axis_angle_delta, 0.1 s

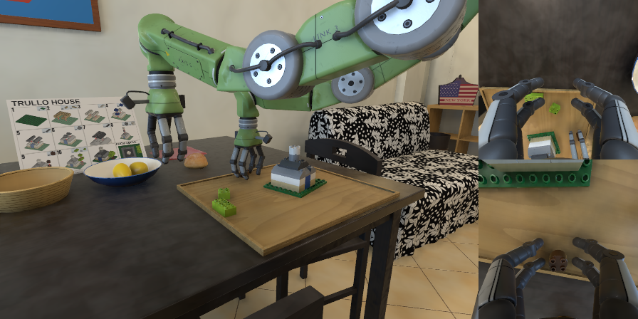R 570 32 26, 0 0 -100, -26 97 0, 44, tips 18 -30 147, 18 30 147, -18 31 147, -18 -30 147. L 478 331 151, 0 0 -100, 100 1 0, 45, tips 19 31 147, 18 -30 147, -18 -30 147, -18 30 147. Base. Camera -137 540 303, 80 -54 -26, -56 -83 -1

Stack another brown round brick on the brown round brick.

right position: -0.1 0.0 0.0; rotation: 0.87 -0.46 -0.20 0.1; gripper: 4.4; thumb: 0.0 0.0 0.0; index: 0.0 0.0 0.0; middle: 0.0 -0.1 0.0; ring: 0.0 0.0 0.0
left position: 0.0 0.0 0.0; thumb: 0.0 0.0 0.0; index: 0.0 0.0 0.0; middle: 0.0 0.0 0.0; ring: 0.0 0.0 0.0
